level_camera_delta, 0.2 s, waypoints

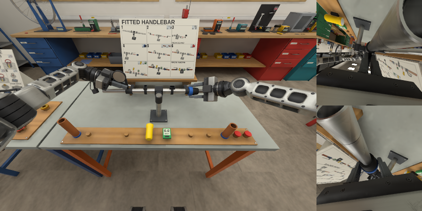R 180 353 449, -69 51 52, -1 71 -70, 47. L -171 322 453, 91 42 0, 0 1 100, 9. Base. Head 0 46. Camera 1345, 0 72 70, 100 0 0

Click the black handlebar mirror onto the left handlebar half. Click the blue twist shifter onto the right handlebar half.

R482500499499498501490 L517501499500501498491 B500500500
